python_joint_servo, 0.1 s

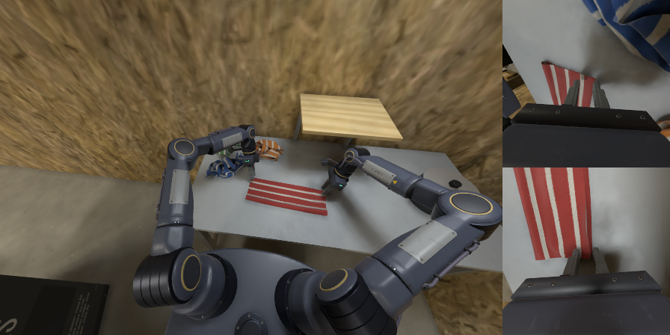R joints 46 61 53 83 124 -71 -64, 504 -282 27, -13 23 -96, 99 -8 -15, 25. L joints 12 78 45 55 -46 89 -60, 537 73 29, -42 -19 -89, 91 -8 -42, 25. Torso joints 522. Base. Head 8 52. Camera 49 10 728, 61 9 -79, 14 -99 0
right.servo_j([0.805, 1.069, 0.921, 1.441, 2.158, -1.242, -1.126])
right.gripper.move(0.025)
left.servo_j([0.208, 1.367, 0.793, 0.958, -0.802, 1.554, -1.049])
left.gripper.move(0.025)
torso.move(0.522)
base.move(0.000, 0.000, 0.000)
head.move(0.140, 0.907)

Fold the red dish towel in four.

right.servo_j([0.834, 1.034, 0.942, 1.495, 2.127, -1.164, -1.115])
right.gripper.move(0.028)
left.servo_j([0.241, 1.317, 0.821, 1.050, -0.849, 1.465, -1.027])
left.gripper.move(0.028)
torso.move(0.523)
head.move(0.138, 0.907)
